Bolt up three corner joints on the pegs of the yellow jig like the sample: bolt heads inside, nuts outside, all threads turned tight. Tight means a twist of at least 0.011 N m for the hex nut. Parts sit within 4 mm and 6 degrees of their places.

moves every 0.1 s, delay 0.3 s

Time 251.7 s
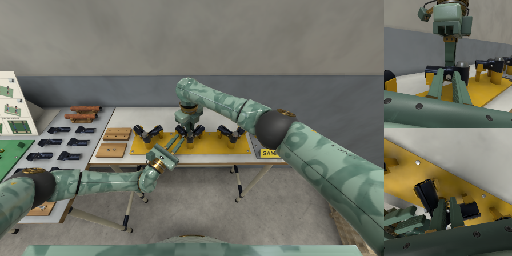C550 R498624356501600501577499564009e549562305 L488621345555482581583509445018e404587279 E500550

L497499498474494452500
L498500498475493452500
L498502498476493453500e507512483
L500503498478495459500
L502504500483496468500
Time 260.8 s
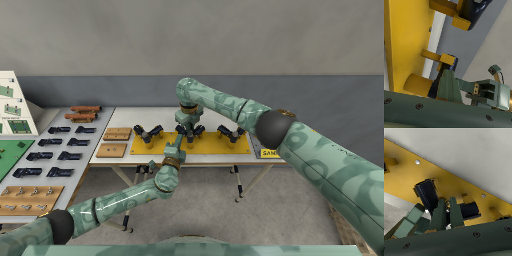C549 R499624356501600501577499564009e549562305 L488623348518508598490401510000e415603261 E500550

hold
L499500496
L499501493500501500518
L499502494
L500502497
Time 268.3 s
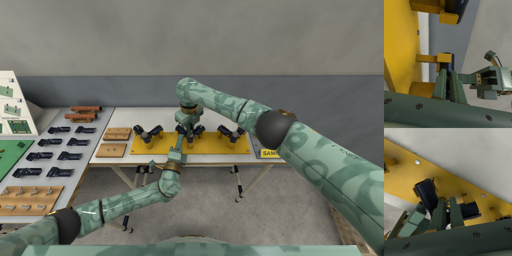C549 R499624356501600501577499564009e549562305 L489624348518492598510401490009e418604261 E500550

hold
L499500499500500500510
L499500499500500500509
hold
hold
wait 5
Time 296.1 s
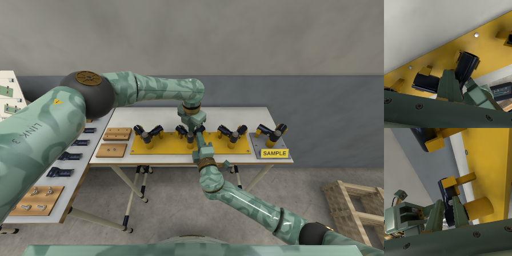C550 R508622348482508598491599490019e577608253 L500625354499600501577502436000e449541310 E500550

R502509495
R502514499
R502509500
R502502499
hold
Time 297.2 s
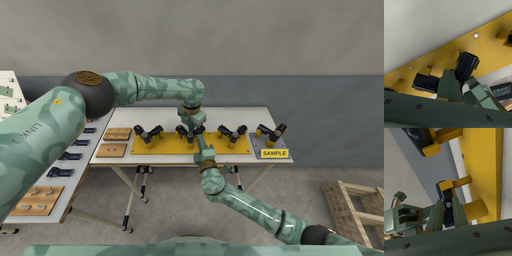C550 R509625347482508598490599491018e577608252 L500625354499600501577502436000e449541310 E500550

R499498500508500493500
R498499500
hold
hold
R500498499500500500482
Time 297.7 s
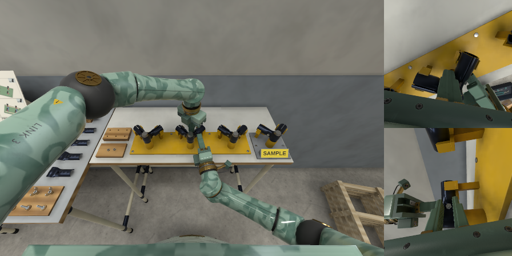C550 R509624349482492598510599510018e576607255 L500625354499600501577502436000e449541310 E500550

hold
hold
hold
hold
hold
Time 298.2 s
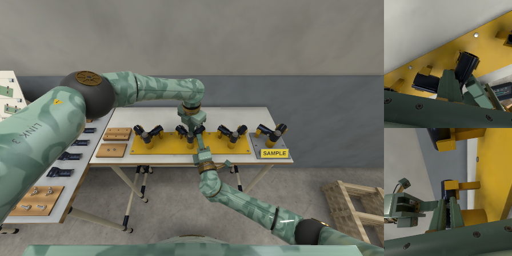C550 R508624349482492598510599510009e575607255 L500625354499600501577502436000e449541310 E500550

R500499499500500501500
R500499499496500505500e502500501
R501499499491500509500
R501499499489500511500
R500499499490500511500
R500499499494500507500
hold
L502500495
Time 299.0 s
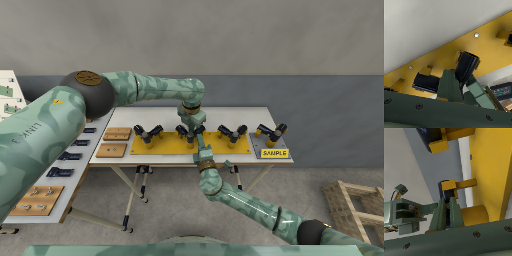C550 R509624349483502598499600498009e577607254 L500624354499600501577502436000e449541310 E500550

L502500495
R500498499501500500510 L503500494
R500498499501500500509
L503500495
R501500498
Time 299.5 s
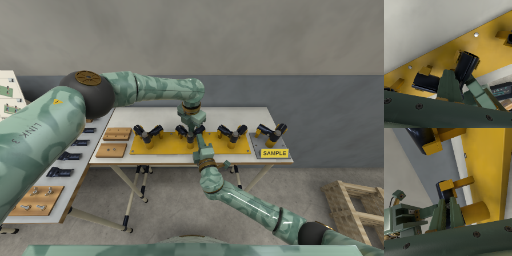C550 R508625349482506598493600493009e577608254 L500624354499600501577501436000e449541310 E500550

hold
hold
hold
hold
hold
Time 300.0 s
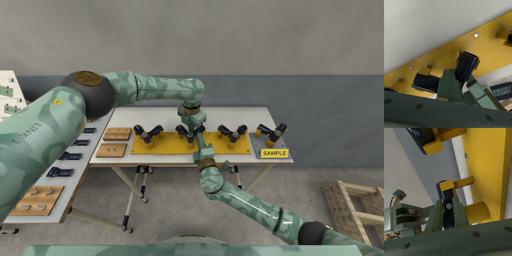C550 R508624349482505598493600494019e577608254 L500624354499600501577501436000e449541310 E500550

hold
R501498495 L501499496
R502496490 L500496499
R503490485 L499486501
R504483483 L498474503
R503471482 L497466503500497500500
R503461483e511498493 L496465501500492500516e492475501
R504458485498498498500e515495499 L493473497499481500500e491475500
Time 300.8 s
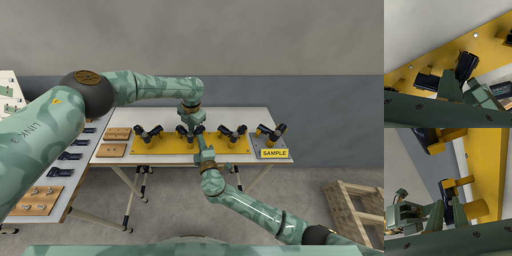C549 R509623345482505598493600494018e578608251 L500622355499600500576501436000e448540311 E500550

R505463489495495493497e520492506 L490485494499471500500e490480500
R508477493489488486500e532483518 L489492493499465499500e489483499
R511493495484481479500e544471529 L489495492499462499500e488485499
R514501495482477476500e548459537 L489496492499461500500e486491499
R516504494481477475500 L488496492499461500500
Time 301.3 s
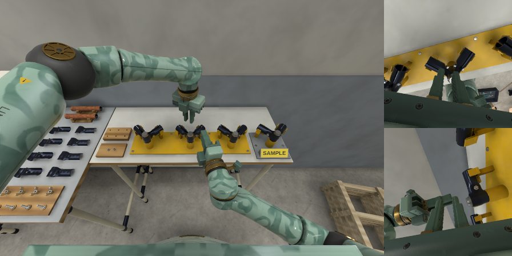C549 R511604337479510597499599489015e586606250 L496608355499600500591501458016e443529311 E500550

R518505494480477474500 L488495492499461500500e485492498
R519505494480477473500 L489496491499463500500e487492498
R521504494480477473500 L491497493499470500500
R522504494479477474500 L494497496499479500500
R524503494479477474500 L497498498499489500500
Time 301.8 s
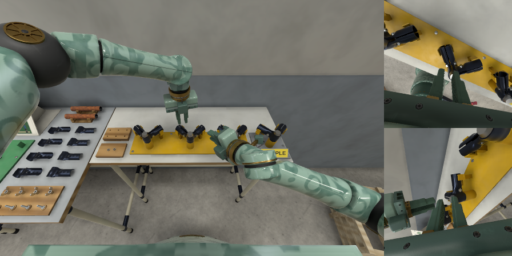C549 R519604334459554574548582467015e608585268 L490606350501600499596500529016e436523311 E500550

R525501494479477473500 L499499499500496500500e496503500
R525500494480478474500e485472529 Le498503500
R524499495481478475500e481476528 L499500499
R521499496484482479500e481481523
R515498498488488484500
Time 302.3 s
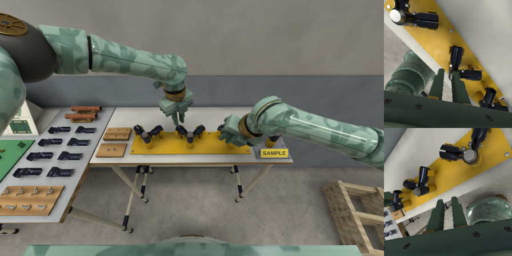C549 R531605330472592529591535476015e612561284 L487605349501600499580500560016e432521310 E500550

R508499499494494491500
hold
hold
hold
R500499500
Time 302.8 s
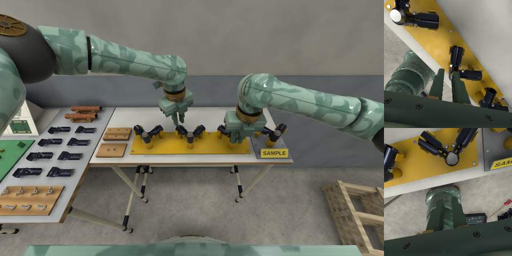C549 R540604328500600500600500500015e605552294 L487604348501600499580500560016e433520310 E500550

R500499501
L500499500
hold
R499500500 L501500500
hold
hold
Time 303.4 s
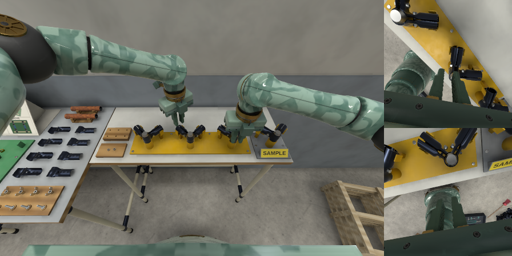C549 R540604328500600501600500499015e604552294 L487604348501600499580500560016e432520310 E500550

B501500503
B503501513
B507502526
B510504540
L498500501 B513505552
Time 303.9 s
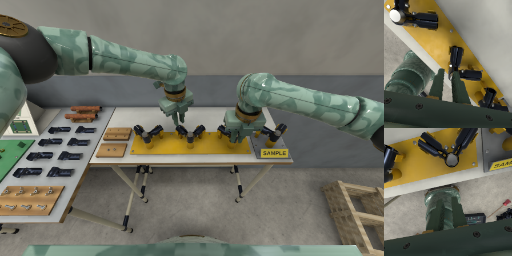C549 R540604328500600501600500499015e604552295 L487604349501600499580500560016e433520310 E500550

B516506562
B517507568
B518508573
B518507574
B518507574
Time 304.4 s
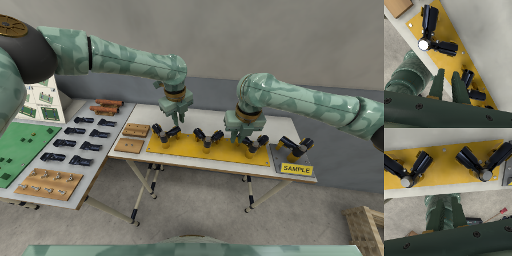C549 R540604328500600501600500499015e604552295 L487604349501600499580500560016e433520310 E500550

B517507568
B516506562
B513505552
B510504540
R501499498500500500500 B507503528
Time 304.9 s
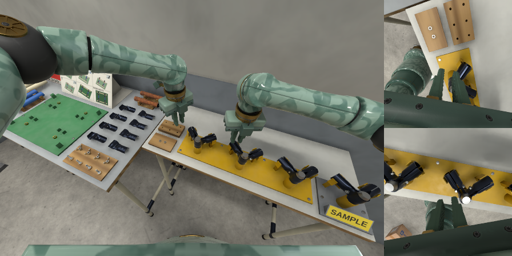C549 R540604328500600500600500499015e604552294 L487604349501600499580500560016e433520310 E500550

B503501514
hold
hold
hold
hold
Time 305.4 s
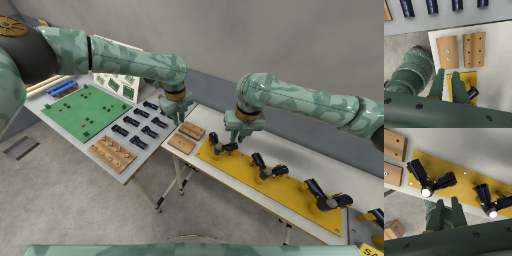C549 R540604328500600500600500499015e604552294 L487605349501600499580500560016e433520310 E500550

L499506500
L500514500
L500526500
L500534501
L500540501501500501500
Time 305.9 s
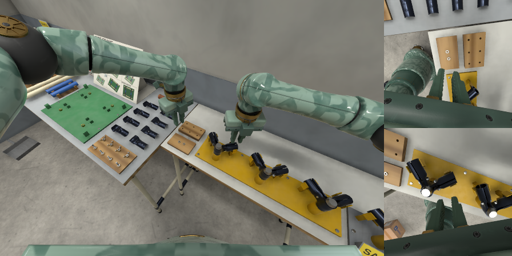C549 R540604328500600500600500499015e604552295 L487605349501600499580500560016e433521310 E500550

L500539501e509524501
L500534500e510521501
L500526500501501500500
L500518500
L500510500
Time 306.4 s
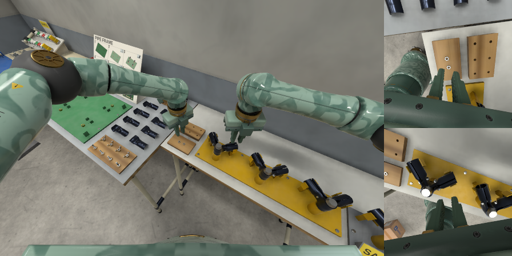C549 R540604328500600500600500499015e604552295 L487624349500600499580500560016e436534311 E500550

L500504500
L500501499
hold
hold
hold
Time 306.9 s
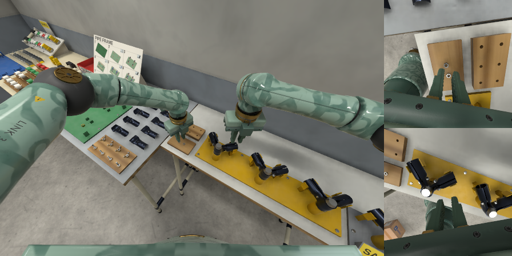C549 R540604328500600500600500499015e604552295 L487633349500600500581500559016e438540311 E500550

L497503501
L495508501
L494512501500499500500e494515498
L495513501
L497510501
L499506500
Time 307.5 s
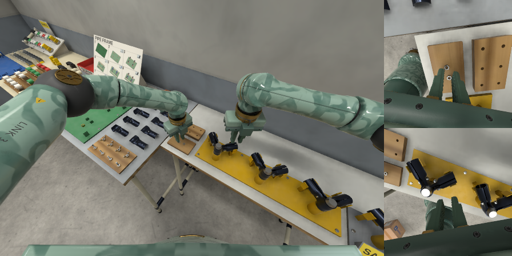C549 R540604328500600500600500499015e604552295 L486635350500600500581500559016e438541311 E500550

hold
hold
L500500500500500500484
hold
hold
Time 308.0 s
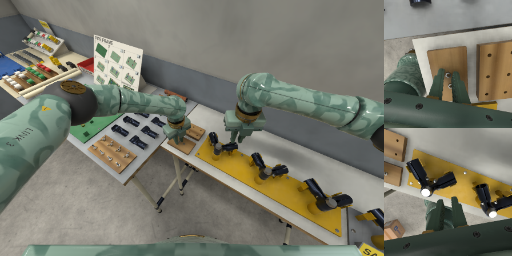C549 R540604328500600500600500499015e604552295 L485639350500600500580500560016e437546311 E500550

hold
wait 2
L500496499
L500492499
L500483500
R498500500 L499474499
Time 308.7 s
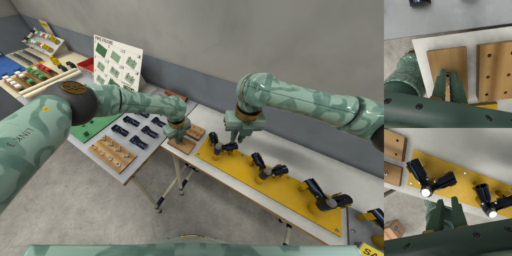C549 R540604328500600500600500499015e604552295 L485639350500600500580500560009e437546311 E500550

R491501502500499500500 L495465497500502500500
R481503505500497500500 L490460495500504500500
R466505509500494500500 L477463490499508500500e470470496
R453508512500492500500 L464470485499513500500e461471492
R445510514500492500500 L453476479499518500500e450478486
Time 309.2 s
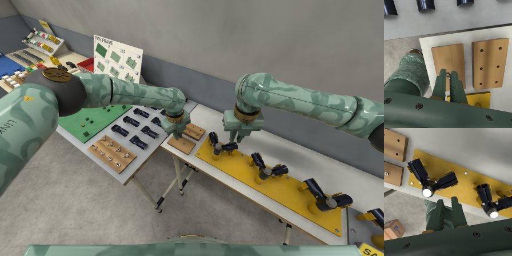C549 R538605329500600500600500500015e602552296 L484628350500600501581500559009e433538311 E500550

R443510515501491500500 L447481476499520500500e444486480
R444513515501491500500 L444482475500521500500e442490474
R447517515501492501500 L444483475500521501500e445491469
R455525514501495501500 L447484476499520501500e452494467
R465533513501497501500 L452486478499518501500
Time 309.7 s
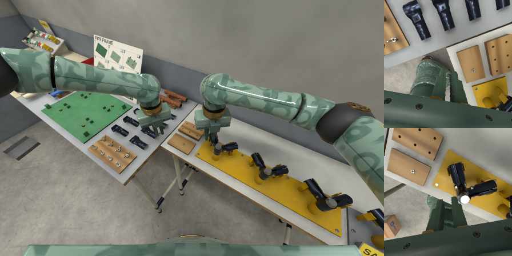C549 R514609336501600500599500514015e579556305 L465613341500600500593499536009e410525305 E500550

R478537510 L464490483499514500500
R488534507 L477493490500509500500
R495526504 L489496495500504501500
R499516501
R501508500
